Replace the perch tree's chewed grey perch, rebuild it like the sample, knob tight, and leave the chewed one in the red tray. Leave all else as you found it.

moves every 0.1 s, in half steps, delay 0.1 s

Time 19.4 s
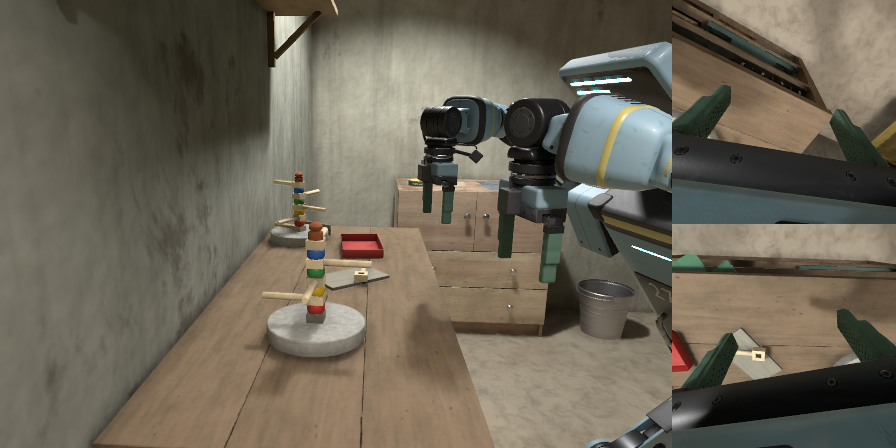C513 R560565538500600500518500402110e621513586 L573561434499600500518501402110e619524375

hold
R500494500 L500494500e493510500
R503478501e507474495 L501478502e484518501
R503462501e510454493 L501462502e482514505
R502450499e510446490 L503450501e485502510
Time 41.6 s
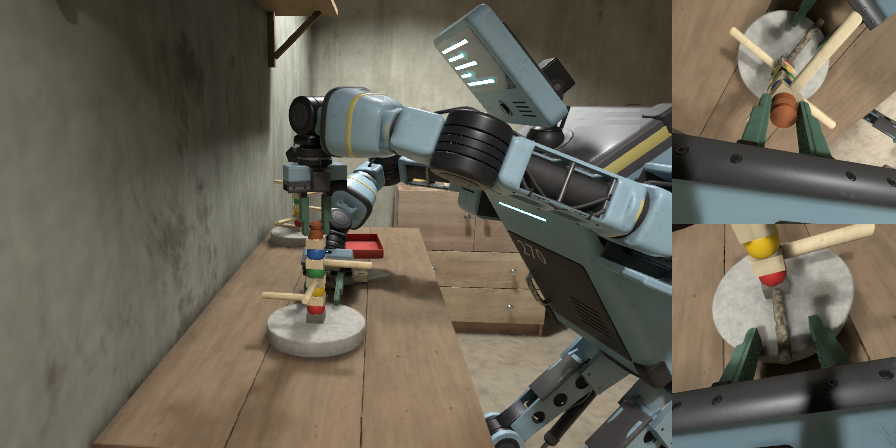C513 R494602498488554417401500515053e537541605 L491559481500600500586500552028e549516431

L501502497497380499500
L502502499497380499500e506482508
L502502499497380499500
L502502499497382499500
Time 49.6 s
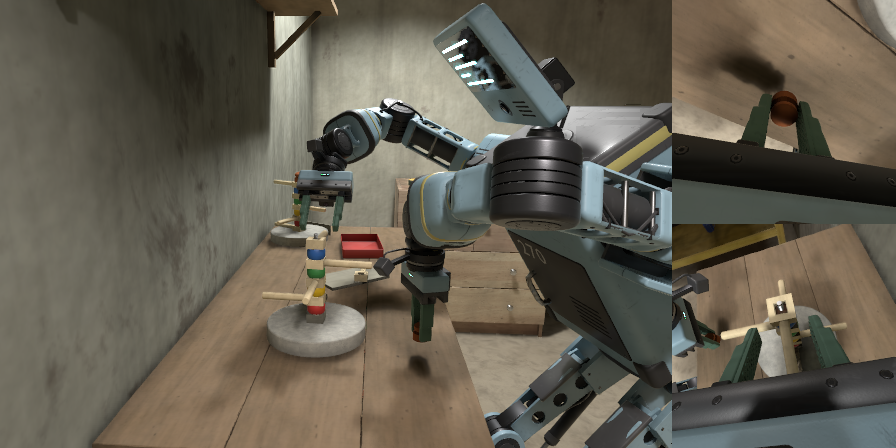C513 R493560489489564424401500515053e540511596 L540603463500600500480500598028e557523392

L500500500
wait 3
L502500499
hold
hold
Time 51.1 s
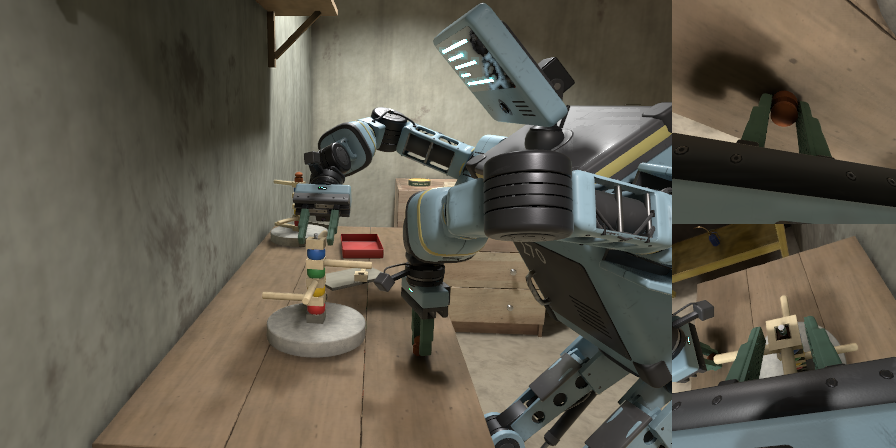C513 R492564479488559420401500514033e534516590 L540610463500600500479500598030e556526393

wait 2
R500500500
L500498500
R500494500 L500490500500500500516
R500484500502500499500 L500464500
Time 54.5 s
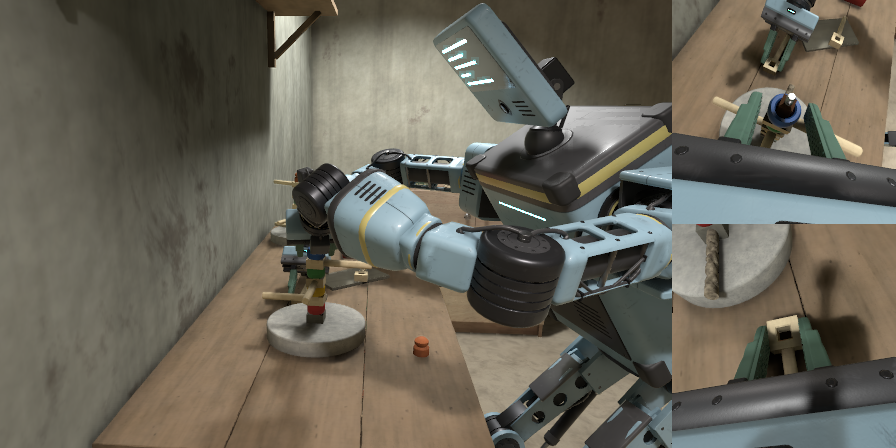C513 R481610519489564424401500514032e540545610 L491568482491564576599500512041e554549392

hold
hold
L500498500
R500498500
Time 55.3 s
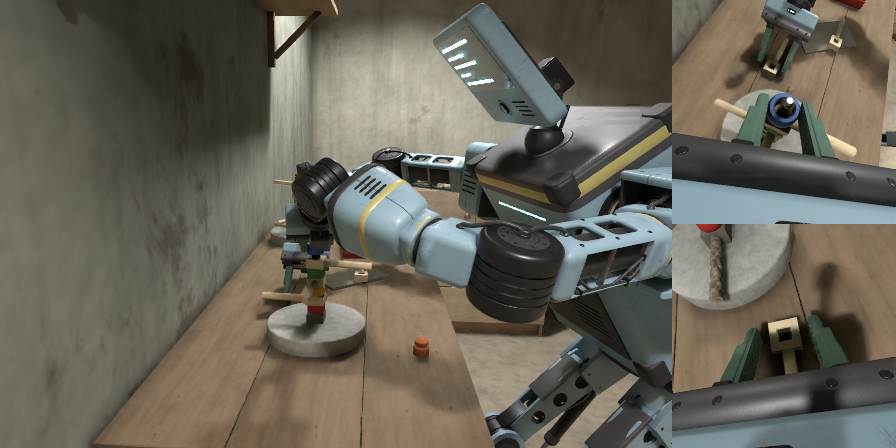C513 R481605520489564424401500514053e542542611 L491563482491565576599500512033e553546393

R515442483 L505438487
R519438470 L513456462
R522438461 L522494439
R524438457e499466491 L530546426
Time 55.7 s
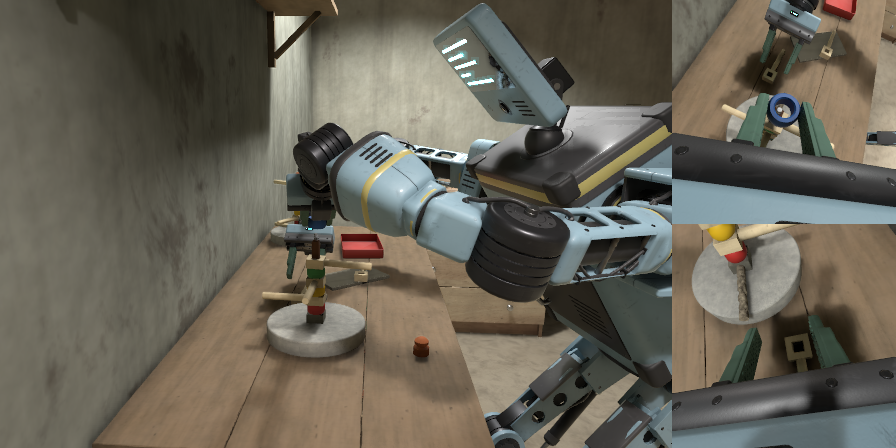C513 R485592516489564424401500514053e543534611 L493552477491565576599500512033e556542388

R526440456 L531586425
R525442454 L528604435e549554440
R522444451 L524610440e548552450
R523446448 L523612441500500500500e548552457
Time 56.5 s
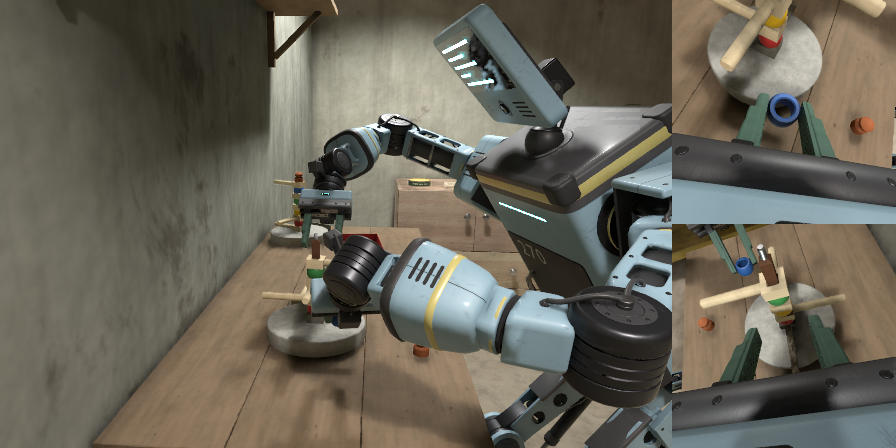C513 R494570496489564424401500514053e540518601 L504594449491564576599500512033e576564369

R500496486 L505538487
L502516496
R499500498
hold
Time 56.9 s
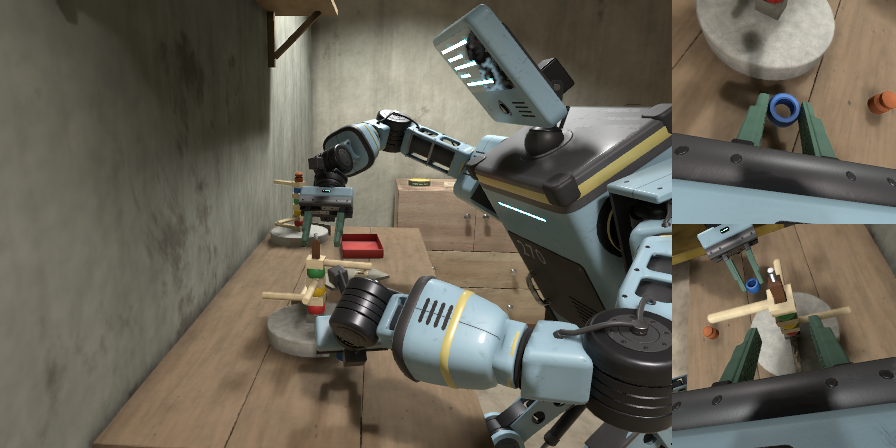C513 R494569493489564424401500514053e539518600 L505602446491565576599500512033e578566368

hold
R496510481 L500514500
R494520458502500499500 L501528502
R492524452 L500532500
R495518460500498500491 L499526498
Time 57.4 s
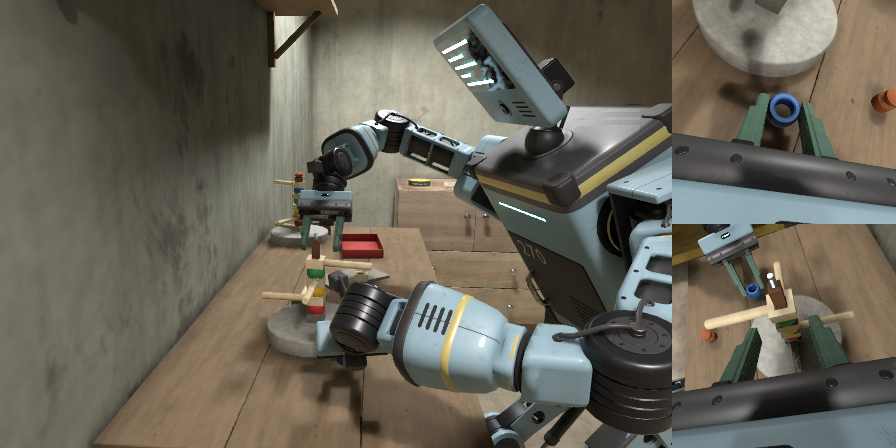C513 R493572487490565424401500514053e535517593 L505605447491565576599500512033e578568369

R497512478 L500518500
R500504493500500500472 L501508502500500500510
R499500498
R500500500
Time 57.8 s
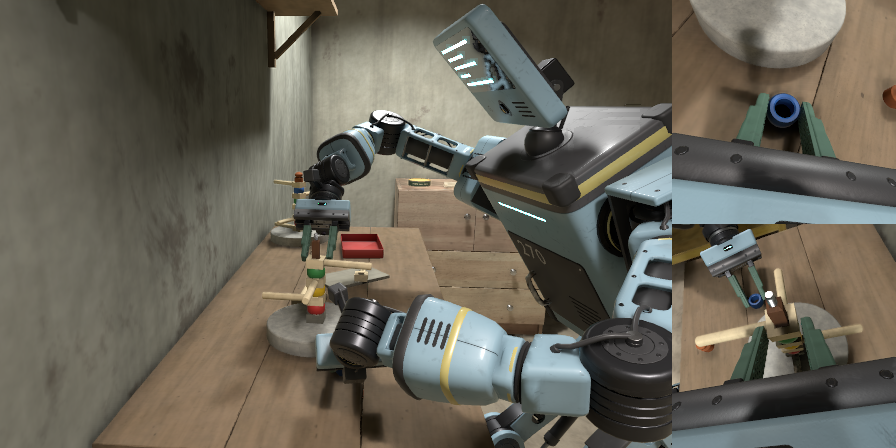C513 R492574483490565424401500513033e534518590 L505609446491565576599500512036e578569369

hold
hold
R500498500 L500498500
R500492500 L500492500500500500509
R500466500 L501478494
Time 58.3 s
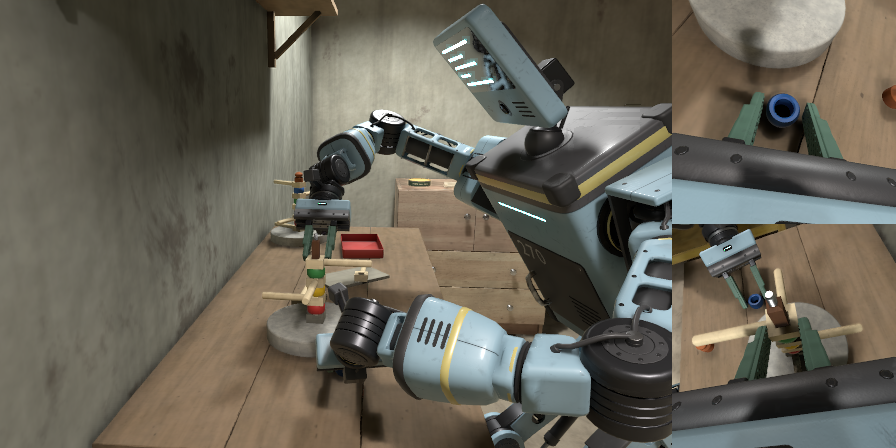C513 R492574483490565424401500513032e534518590 L505608446491565576599500512044e578569369

R500436500 L500460490
R500416500 L498446497
R502414503 L496440505e492470498
R508438526 L491432516e485466503
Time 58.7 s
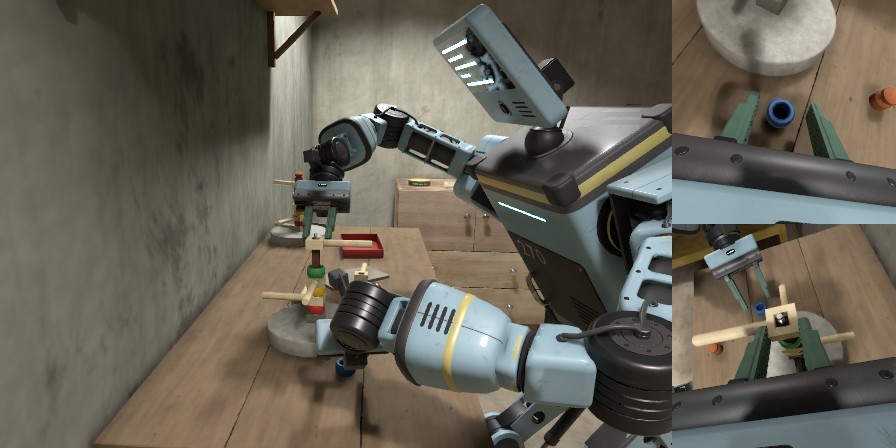C513 R492560483490565424401500513032e537511591 L505599446491564576599500512052e577564368

R513472551 L489428522e480468509
R518526572 L487428531e474472515
R520572579 L485428535e471466517
R517600575500500500500 L481436540
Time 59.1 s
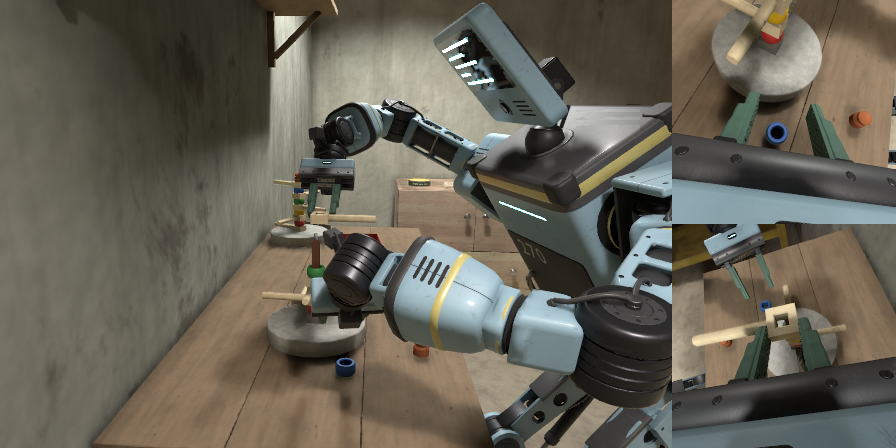C513 R495556493490565424401500514032e542512599 L503585450491564576599500512052e574559370

R514606570 L477442547
R513608569 L472462555
R511608570 L468480560
R512608567 L469494557
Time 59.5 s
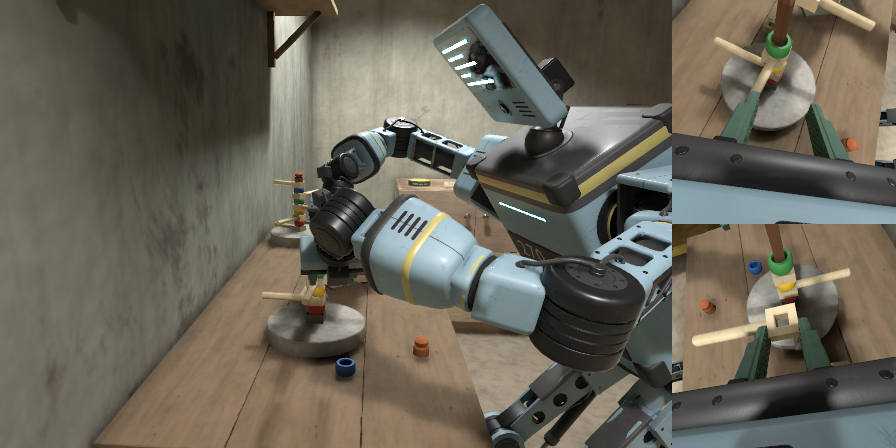C513 R499581510490564424401500514032e548528615 L497573462491565576599500512052e563553379

R510604561 L474498551
R508580543 L486500536
R504552524 L493500522
R501526509 L498500508
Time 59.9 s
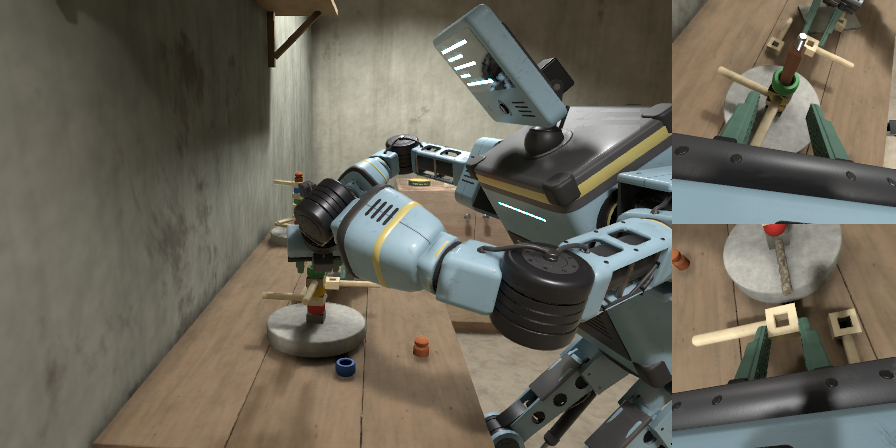C513 R500601522489564424401500514032e551537620 L492572471491565576599500512052e558552386

L499500503
R500500500
hold
hold
hold
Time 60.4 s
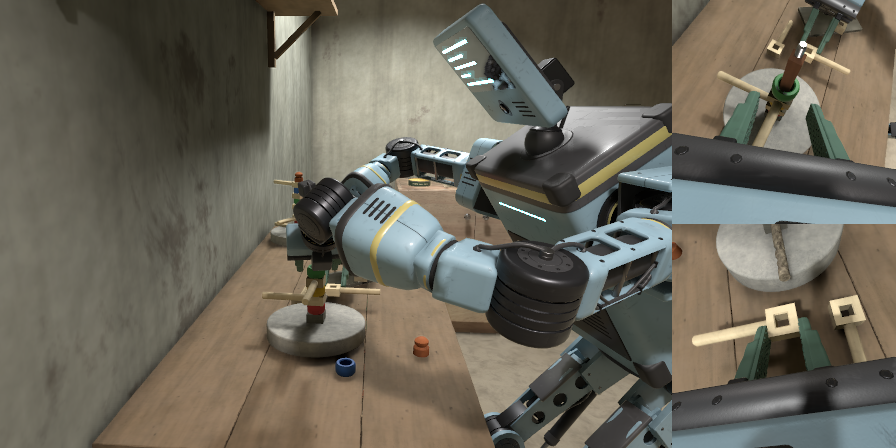C513 R501603522489565424401500514032e551538620 L492572472491564576599500512052e558552386

R500514500 L499512520
R500528500 L497522541
R500532500 L494526545503500501500
R500528500500502500500 L496518537503500501495
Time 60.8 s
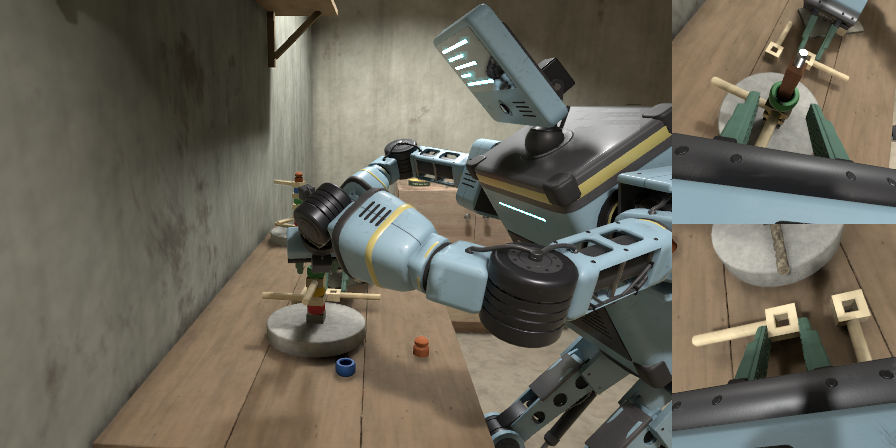C513 R501607522489565424401500514032e550540619 L492576479491564577599500512052e556554390

R502518499 L497512521
R500508500500500500510 L500504510500500500474
R501502502500500500509
hold
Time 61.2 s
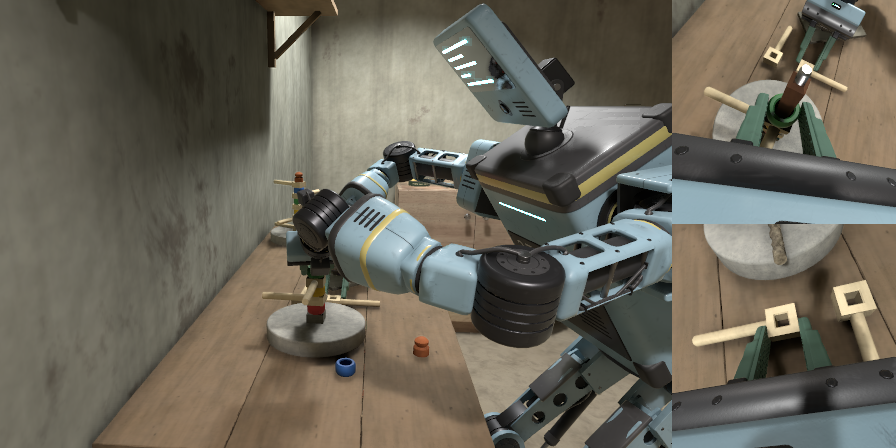C513 R501610522489565424401500514041e550541619 L491578482491563577599500512034e555555392

hold
hold
R500498500e501508502 Le500498500
R500494500500500500512 L500494500
R501478504 L500474500
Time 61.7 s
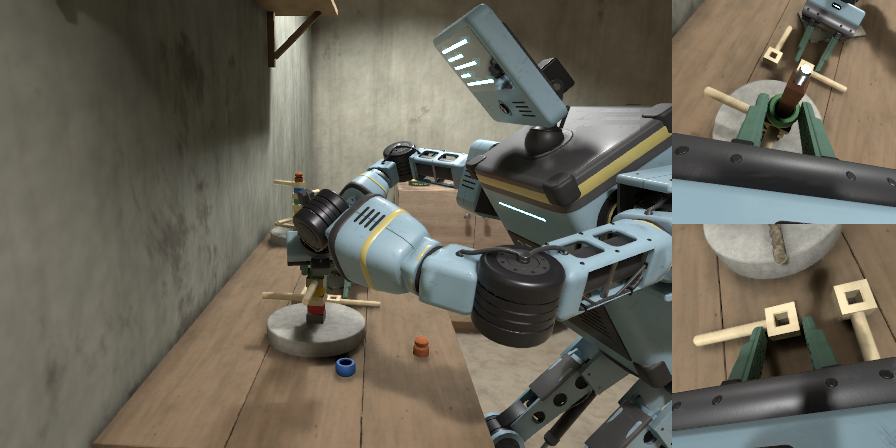C513 R501610522489565425401500514041e550541620 L491577482491563577599500512034e555555391

R502462506 L500452500
R501456502 L500432500498500501500
R497456492 L500422500
R494454477 L498420501
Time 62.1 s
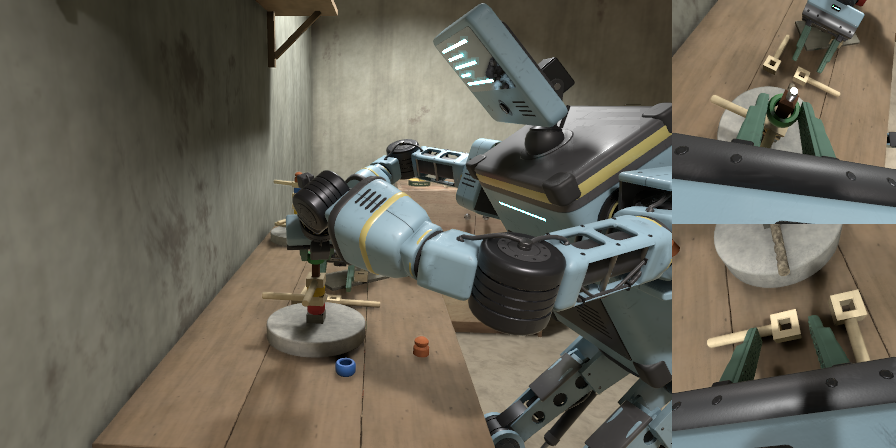C513 R501603523489565424401500515053e552539621 L491568482491564576599500512034e554550392

R491454462 L498428497
R490454453 L496446473e502468496
R488456450 L495470443e513482477
R487460449 L494510412e524510457
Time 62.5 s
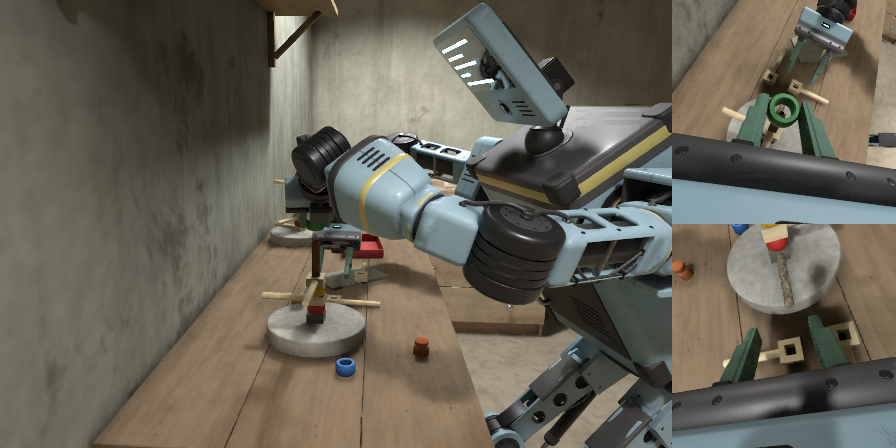C513 R499593516489565424401500514053e549532617 L491553480491564576599500511034e553542393

R487464446 L495550392e532530444
R486466444 L495580392
R486468444 L495592404
R486468444 L494606424
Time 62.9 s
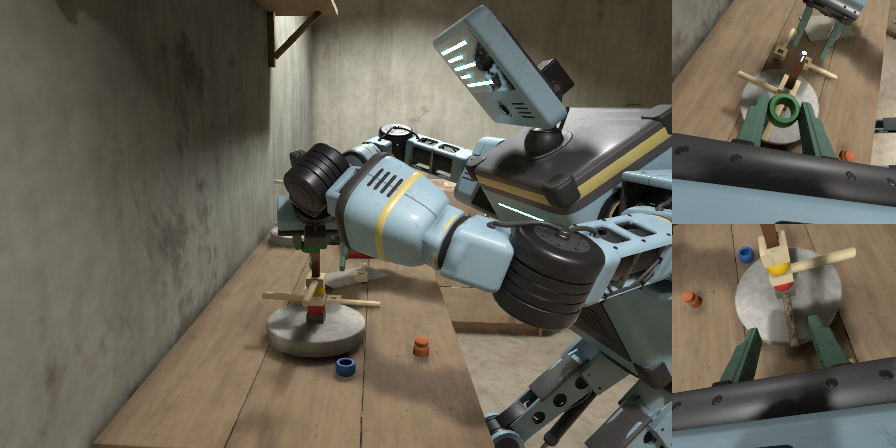C513 R496584503489565425401500514053e541525606 L490564456491564576599500512033e562550380

R487472449 L491618441
R488480455 L487626460
R492488464499498498500 L488622475
R495492475 L490596490
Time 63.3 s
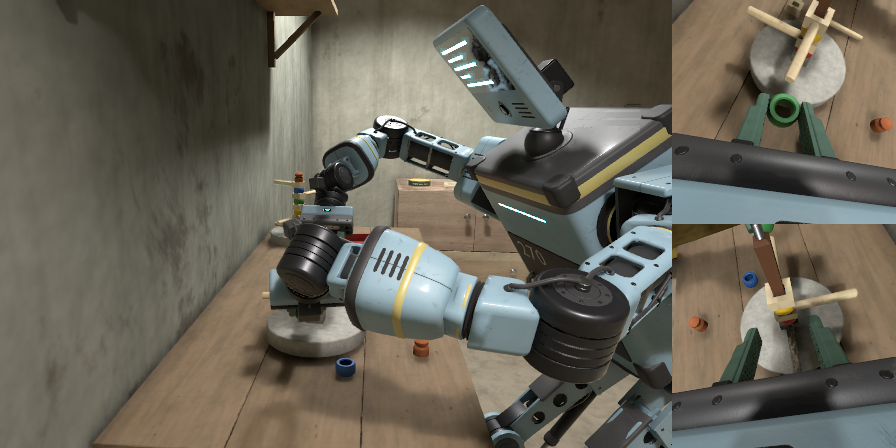C513 R494579492489565424401500514053e536521598 L488590444491564576599500511033e565563378

R497498485 L495564496
L499530498
L499510498
R500500500
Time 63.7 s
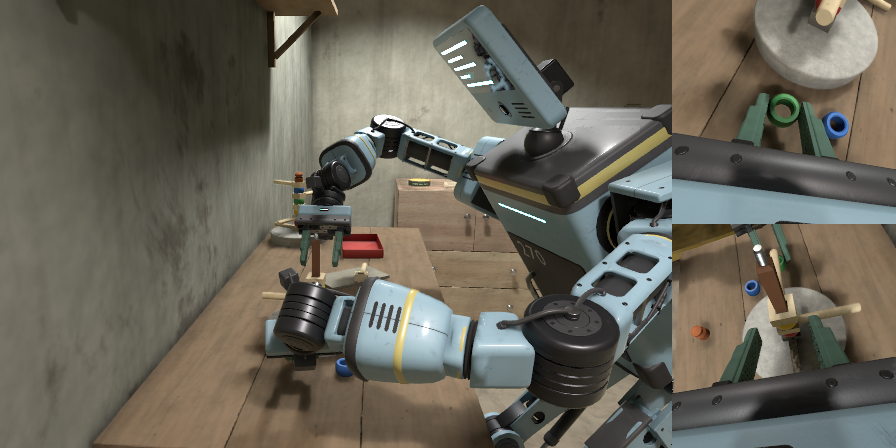C513 R493578489490564424401501513053e535521596 L487602443491564576599500512033e565567380

hold
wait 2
L501498502
hold
hold
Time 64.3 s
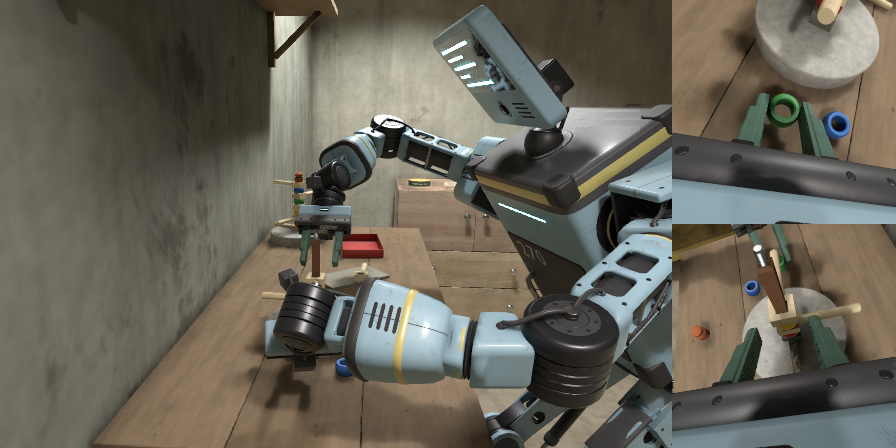C513 R493578489490564424401501513053e535521596 L487602443491564576599500512033e565567380

hold
R497510478503500501500 L500514500
R494520458506500501500 L500528500
R495522453507500500500 L499532498
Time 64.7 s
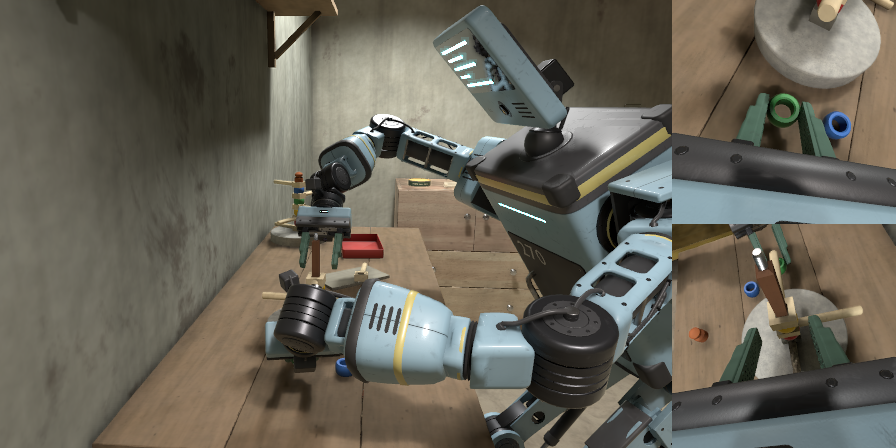C513 R493580486490565425401500513053e535521594 L487603443491564576599500512033e565567380

R494518463504502499492 L499526498
R495510479e488506479 L501516502
R499504491503500501478e494508495 L501508502500500500510
Re497506499
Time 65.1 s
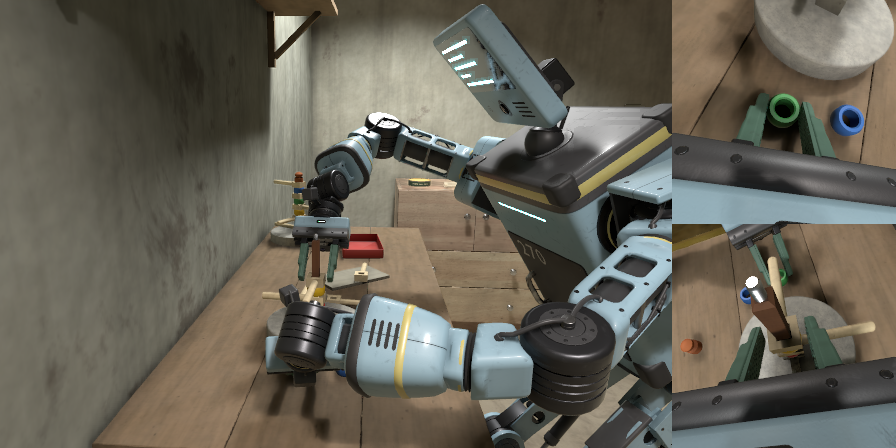C513 R492583479490567427401500514038e531520585 L487608443491564576599500512033e566570381

R499500498500500500500
hold
hold
L499498498
R500492500 L499494498500500500509
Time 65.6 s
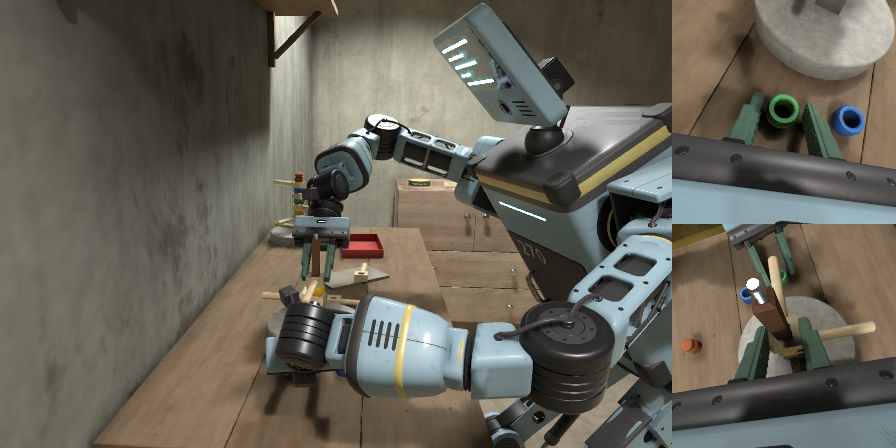C513 R492583479490568427401500514032e530521585 L487608443491564576599500512043e566570381

R500468500498500501500 L499478496
R500442500496500501500 L502460492
R500420500496500501500 L497444492
R500408500496500501500 L492436496
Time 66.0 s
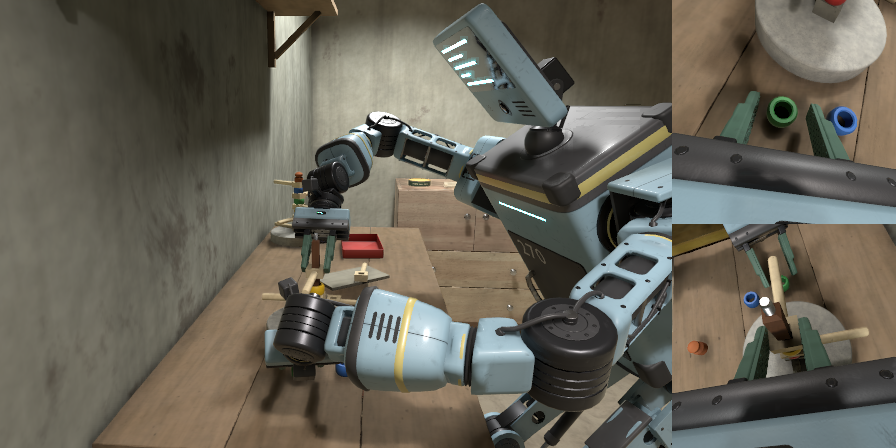C513 R492574479490567426401500514032e533517587 L487602442491564576599500512052e566566380

R500406500496500501500 L487432502
R505416504496498501500 L487430509e483458507
R526440514497494499500 L489432520e482460510
R548470528498490501500 L493436529
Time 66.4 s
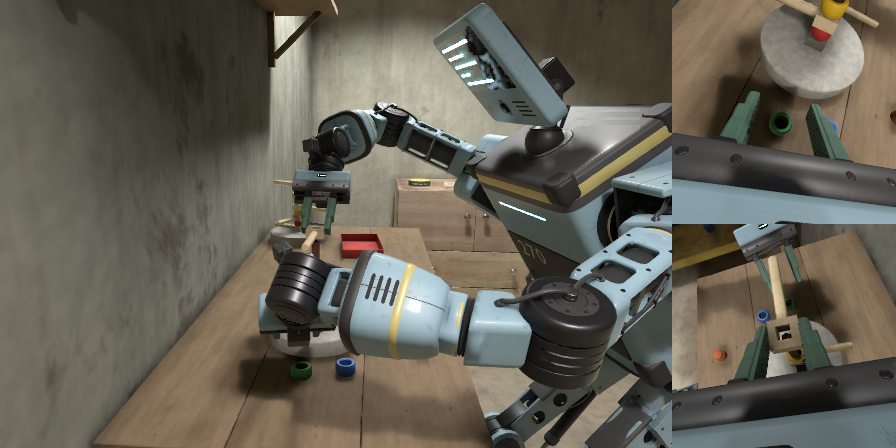C513 R493555480490564424401500513032e536512590 L484587443491564576599500512052e562558381

R565522538500486500500 L502452542
R572568545500484500500 L510466554
R569598540500482500500 L518484563
R561610536500480500500 L523494566
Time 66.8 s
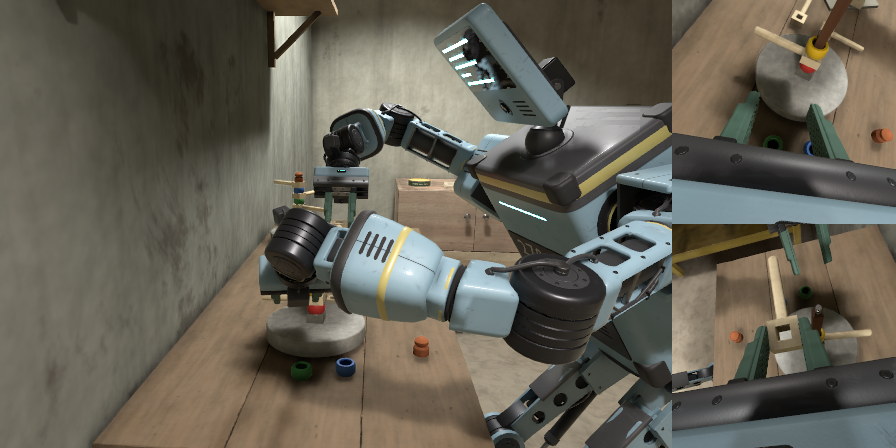C513 R507563488497564423400499503032e540517601 L485578453491564576599500512052e560555383

R557614534502480499500 L528506566
R557612534502482499500 L529514560
R557608534500482500500 L524518549
R553602532500482500500 L519518538
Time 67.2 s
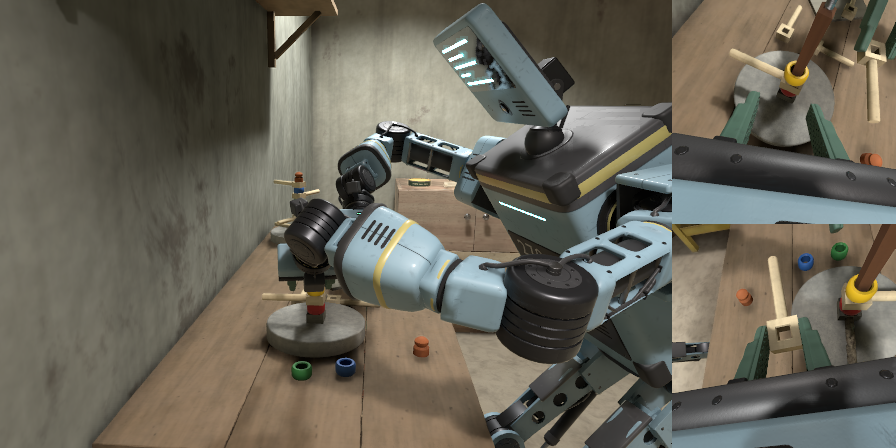C513 R518584495507564424400500490032e541527606 L490579465491564576599500512052e560556384

R537580523500486500500 L509514528
R521556513500492500500 L502506518
R509528506
hold
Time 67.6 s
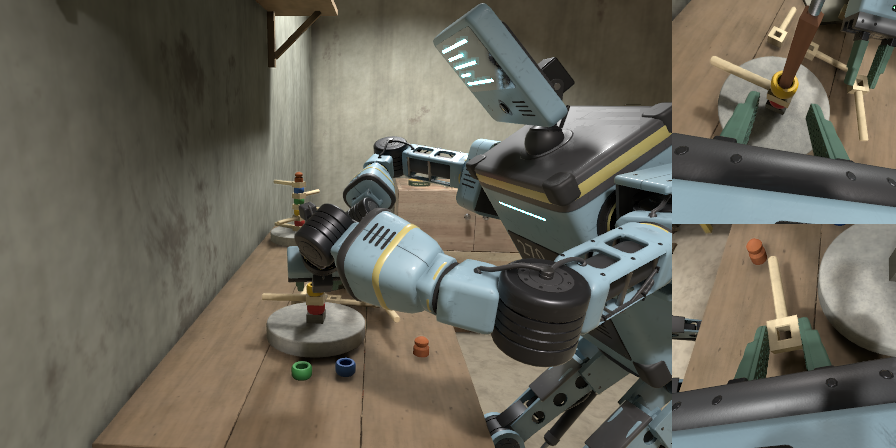C513 R527603500515564425402500480032e541538610 L493582472491564576599500512052e559558385

hold
hold
R499514498 L496510522497500499500
R499528498502500499500e494522495 L492520542494500499500
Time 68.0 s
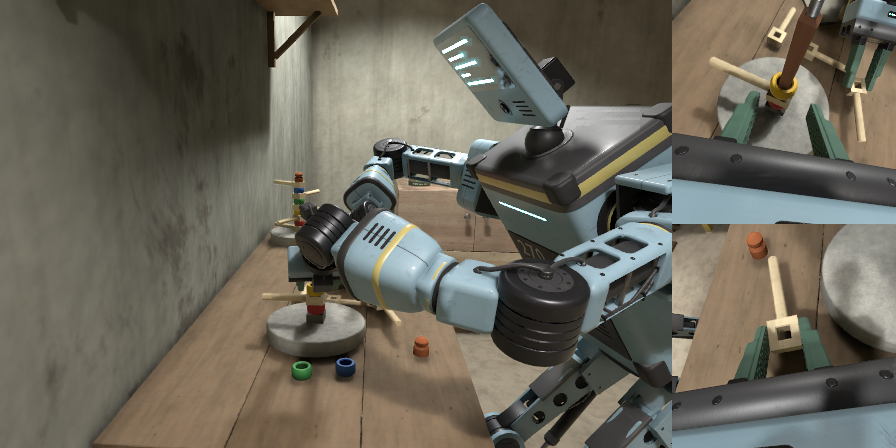C513 R527603500515564425402499480032e541538609 L492582472491564576599500512052e558558387

R498530501e495524496 L493522546
R499526503e497512499 L494518538497500499495
R500516500 L497512521e490498517
R500506500500500500510 L498504508498498501478e496492505
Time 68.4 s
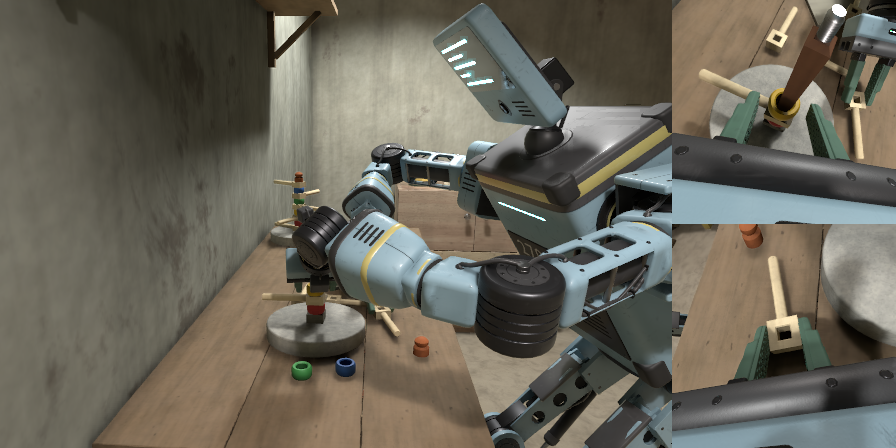C513 R527609501515565425402500480032e540541609 L491586482492566574599500511048e555558392

R500502500500500500508
L500504500500500500500
L500502500
hold
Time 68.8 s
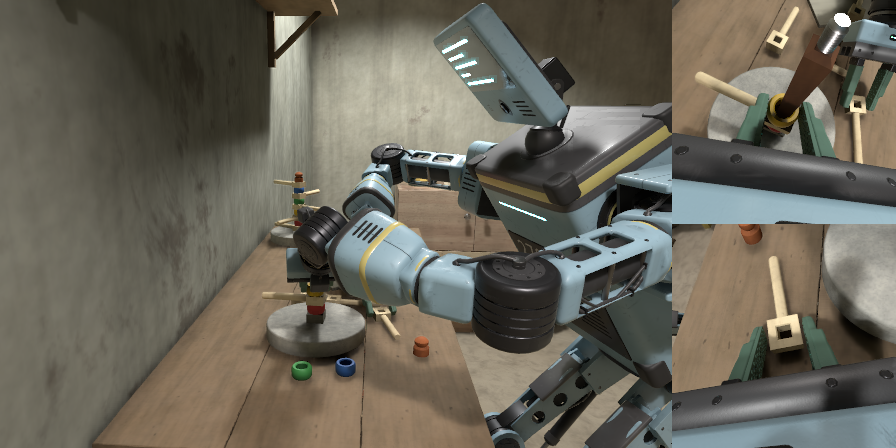C513 R527610501515565425402500480040e540541609 L491586482491566574599500512034e555558392

R500498500 L500500500
R500492500500500500513 L500494500
R498478504 L500476500
R498464508 L500452500
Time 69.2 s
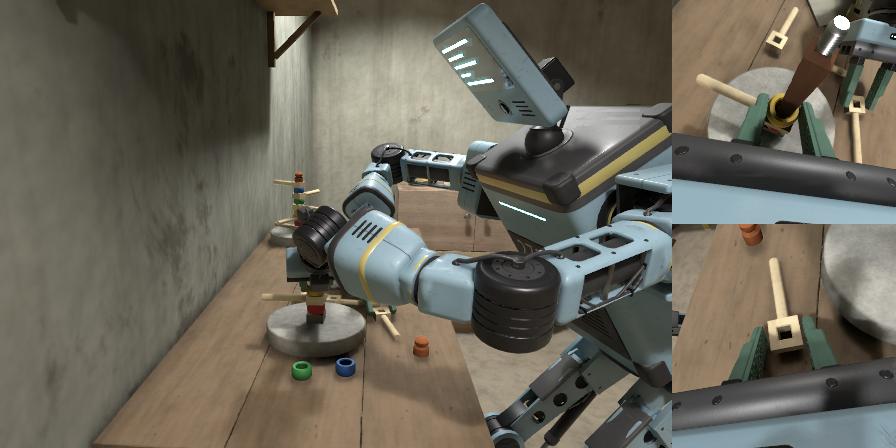C513 R527607501515565425402500480053e540540609 L491584482491567574599500512034e554557392

R494460509500502500500 L498432501503500501500
R486464505500506500500 L498420501
R476470500500510500500 L498416501
R464470498500512500500 L498416501503500501500
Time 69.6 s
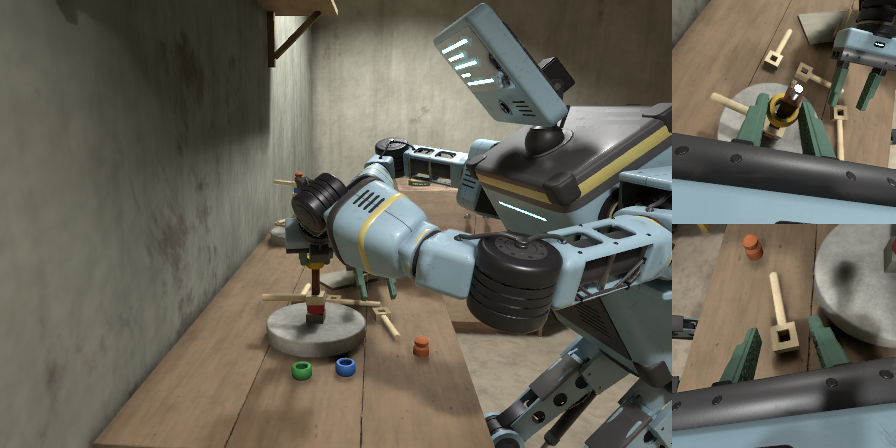C513 R524600502512565425401500484053e542536611 L491568482491566575599500512034e553549393

R456472496500512500500 L498420501
R454476493500514500500 L502428496
R451478492500514500500 L520446484
R451478492500512500500 L543472471
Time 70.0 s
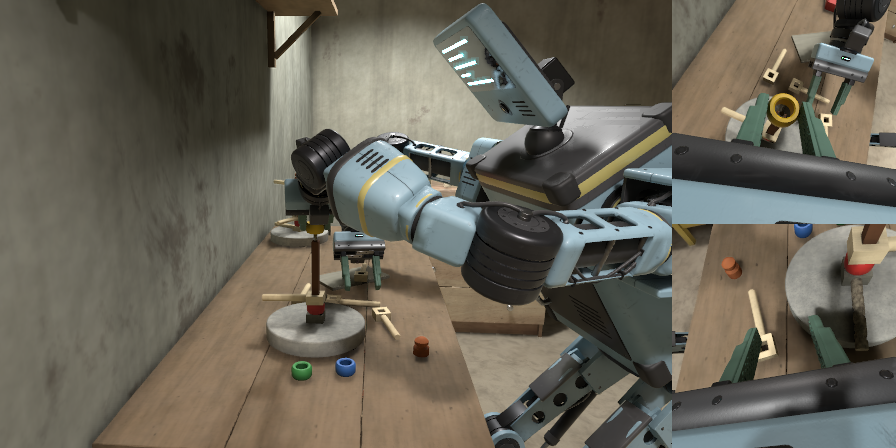C513 R514594501505565424400500494053e541532609 L493553481491565576599500512034e554542393

R450480490500512500500 L560522457e540516434
R450482490498514501500 L567568449502500499500e556538418
R451482488498514501500 L563598450e559552426
R452484487500512500500e486494480 L556608455
